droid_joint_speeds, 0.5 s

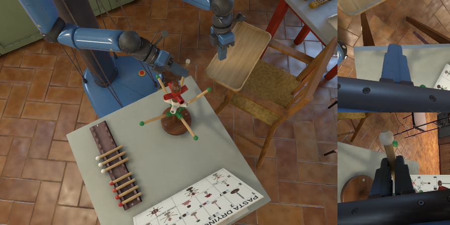R joints -11 -11 117 2 -47 105, 543 -115 1027, 83 20 -52, 55 -17 82, 11. L joints -14 25 80 6 -89 -111, 626 57 977, 25 -16 -96, 77 -56 30, 0. Torso joints 792. Base. Camera 764 -556 1859, -21 31 -93, 86 50 -3

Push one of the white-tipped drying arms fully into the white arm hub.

[0.07, -0.01, -0.02, 0.08, 0.04, -0.09, 0.94, 0.00, 0.00, 0.00, 0.00, 0.00, 0.00, 1.00, 0.000, 0.000, 0.000, 0.000]
